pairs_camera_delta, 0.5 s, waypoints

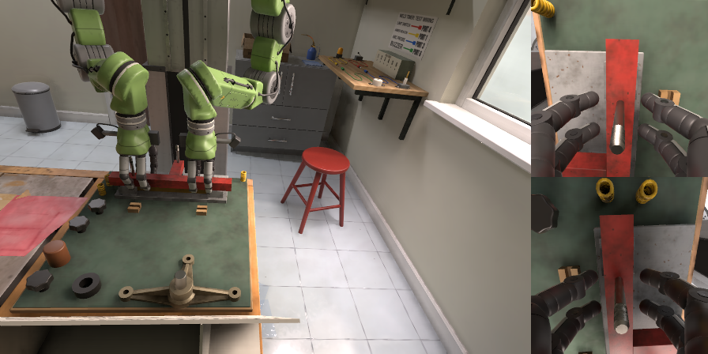R -311 4 701, -11 81 58, -6 -59 81, 42, tips 19 -29 146, 18 29 146, -18 29 147, -18 -29 146. L -163 12 719, -11 80 58, 6 59 -80, 42, tips 18 29 147, 18 -29 147, -18 -29 147, -18 29 147. Base. Camera 487, 12 -83 -55

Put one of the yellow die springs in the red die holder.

R: position x=-13 y=-67 z=-36 rotation rx=-1.6 ry=+7.5 rz=+5.8 grip=-6 thumb thumb_x=+0 thumb_y=+2 thumb_z=-1 index index_x=+0 index_y=-3 index_z=-1 middle middle_x=+0 middle_y=-4 middle_z=-2 ring ring_x=+0 ring_y=+3 ring_z=-1 | L: position x=+19 y=-49 z=-61 rotation rx=-0.5 ry=-0.6 rz=+0.8 grip=+4 thumb thumb_x=+0 thumb_y=+2 thumb_z=+0 index index_x=+0 index_y=-2 index_z=+0 middle middle_x=+0 middle_y=-2 middle_z=+0 ring ring_x=+0 ring_y=+2 ring_z=+0 | base forward=+0 left=+0 turn_left=+0.0
